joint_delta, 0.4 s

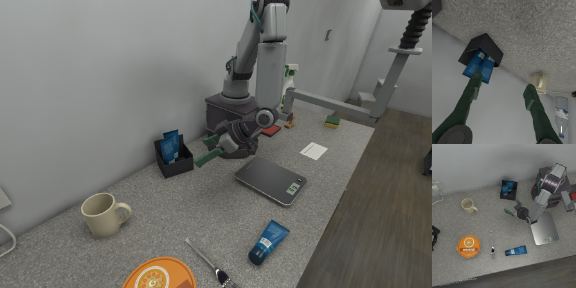R joints -48 45 122 -55 56 -22, 301 113 170, 28 -70 -65, 89 45 -10, 80. Camera 682 477 539, -64 -54 -54, -65 76 2

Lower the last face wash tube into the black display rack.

R428472466513457376500
